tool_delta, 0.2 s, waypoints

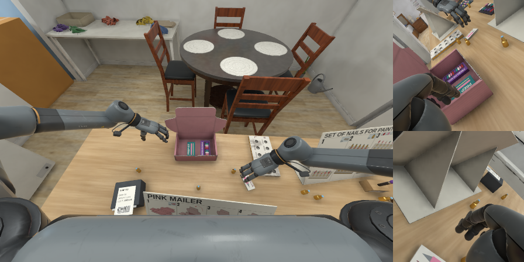R 274 628 189, 0 100 0, -96 0 -27, 82, tips 17 -2 124, 28 96 125, 6 96 125, -17 96 121. L -219 589 368, 1 100 0, -100 1 0, 96, tips 17 12 122, 29 -106 124, 6 -107 125, -18 -107 121. Base. Head 0 54. Camera 723, 0 81 58, 100 0 0

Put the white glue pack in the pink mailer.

R500500499500500500501t500500500i500500500m500500500r500500500 L501500500t500500500i500500500m500500499r500500500 B500500500 E500500
